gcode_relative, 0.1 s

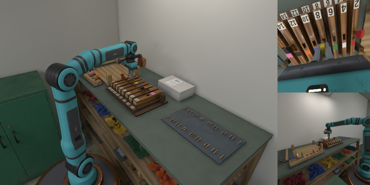R 584 239 1012, 0 -1 -100, -6 100 -1, 11. Base. Camera -12 -847 1610, 45 73 -51, 85 -53 -1

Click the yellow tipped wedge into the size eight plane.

G91 G1 X-0.1 Y-0.3 Z-8.1 A0.0 B0.0 C0.0 S0.0
